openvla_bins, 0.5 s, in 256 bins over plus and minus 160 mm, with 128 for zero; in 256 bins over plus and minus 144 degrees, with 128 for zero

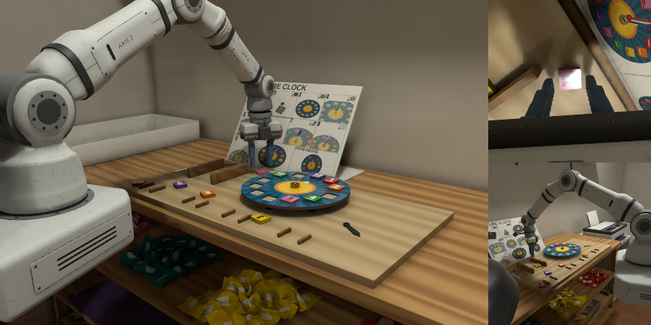R 51 -1 1290, 3 96 27, 96 -11 27, 42. Base. Camera 1201, -3 -96 -27

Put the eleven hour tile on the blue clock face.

128 135 129 128 128 128 97 128 128 128
